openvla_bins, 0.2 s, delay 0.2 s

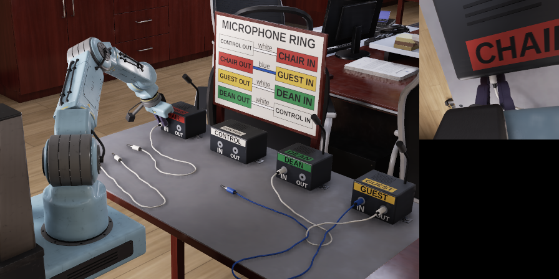R -167 -63 2144, 29 72 63, 70 28 -65, 12. Base. Camera 814, 1 -92 -39

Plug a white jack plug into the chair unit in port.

128 128 128 128 128 128 91 128 128 128
